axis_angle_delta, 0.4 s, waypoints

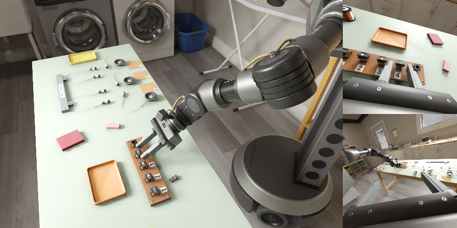R 439 -97 315, 15 98 -14, 99 -15 -3, 110. L 539 640 33, 58 57 -58, 71 -71 1, 37. Camera 258 1101 654, 28 -70 -66, -93 -37 0

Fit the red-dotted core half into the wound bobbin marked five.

right position: 0.0 0.0 0.0
left position: -3.2 0.3 3.6; rotation: -0.87 -0.35 0.36 26.9
